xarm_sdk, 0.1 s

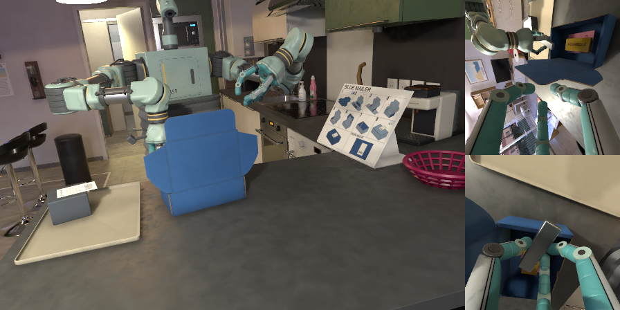R 481 -223 120, 0 0 -100, -90 43 0, 23, tips 0 -28 146, 10 11 143, -11 11 143. L 595 17 321, -7 -81 -58, -44 55 -71, 29, tips 0 23 147, 20 -11 146, -19 -11 146. Base. Camera 1443 -476 451, -85 43 -30, 48 87 -9
right.set_servo_cartesian([480.7, -223.3, 120.3, -179.9, -0.1, -115.5])
right.set_gripper_position(136)
right.move_thumb(0.0, -27.8, 146.4)
right.move_index(10.0, 11.0, 143.0)
right.move_middle(-10.8, 10.9, 143.1)
left.set_servo_cartesian([594.8, 17.1, 321.4, -129.3, -23.2, -167.1])
left.set_gripper_position(173)
left.move_thumb(0.0, 22.7, 146.5)
left.move_index(19.6, -11.3, 146.5)
left.move_middle(-19.3, -10.9, 146.4)
base.move(0.0, 0.0, 0.0)

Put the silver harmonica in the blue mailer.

right.set_servo_cartesian([487.0, -169.6, 114.9, -180.0, -0.1, -99.5])
right.set_gripper_position(48)
right.move_thumb(0.0, -13.4, 140.6)
right.move_index(4.4, 2.4, 138.2)
right.move_middle(-4.4, 2.4, 138.1)
left.set_servo_cartesian([594.9, 17.2, 321.4, -129.3, -23.2, -167.1])
left.set_gripper_position(177)
left.move_thumb(0.0, 22.6, 146.6)
left.move_index(20.2, -11.8, 146.5)
left.move_middle(-19.7, -10.9, 146.5)
base.move(0.1, 0.0, 0.0)
